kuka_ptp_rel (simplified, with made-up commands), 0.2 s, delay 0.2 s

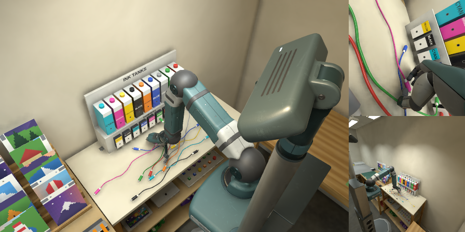R joints 8 62 114 -38 -34, 562 -73 -2, 12 -35 -93, 95 32 0, 13, tips 16 27 105, 17 67 108, 6 43 74. Torso joints 788. Base. Camera -111 531 1197, 46 -50 -74, -73 -68 1

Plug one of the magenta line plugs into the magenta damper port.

GRIP(11.9)
SET_index({index_x 0.6, index_y -4.6, index_z 0.2})
